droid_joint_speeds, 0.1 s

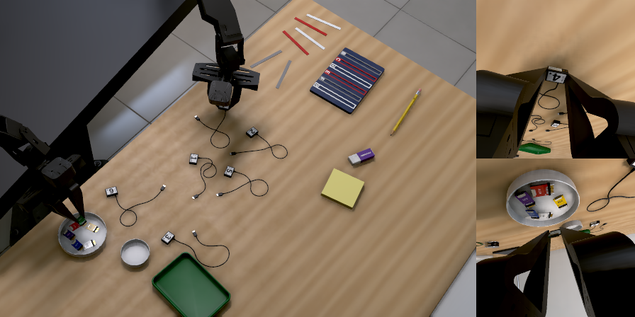R joints 54 5 141 -79 40 131, 350 -287 61, 70 -10 -70, 15 99 1, 14. L joints 40 33 87 3 53 -31, 438 145 28, 7 -12 -99, 93 36 2, 24. Camera 875 -709 1279, -22 50 -84, 86 51 7

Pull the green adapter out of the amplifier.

[-0.02, 0.00, 0.09, -0.16, -0.03, 0.12, 0.94, -0.07, -0.11, 0.26, 0.24, -0.31, -0.85, 0.79]
